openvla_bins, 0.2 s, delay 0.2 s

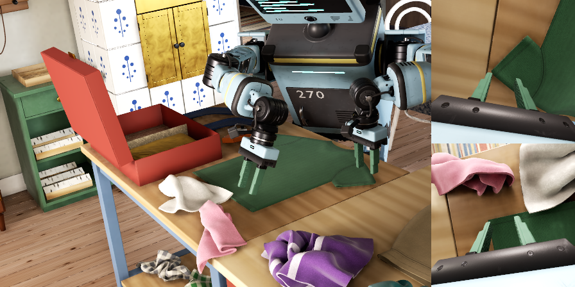R 86 113 1647, -27 95 17, -50 -29 82, 45. L 412 61 1700, 12 92 38, -50 -28 82, 45. Base. Camera 791, -11 -92 -38

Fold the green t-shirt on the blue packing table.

128 129 129 128 128 128 104 128 128 128 128 128 128 105 128 128 128
